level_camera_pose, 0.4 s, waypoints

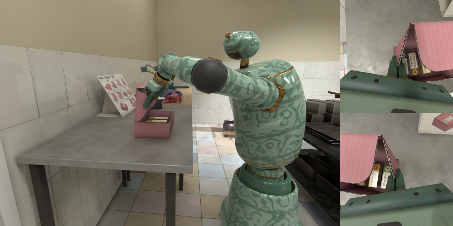R -76 171 1082, -53 84 -10, -22 -3 98, 2. L -104 170 817, -50 84 20, 41 3 91, 2. Base. Camera 1131, 0 25 97, 100 0 0
R481543520447584490478497598002 L474543454450584520541503591002 B500500500

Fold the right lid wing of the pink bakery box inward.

R485546515434574509515501599000 L479546459433574505506499600000
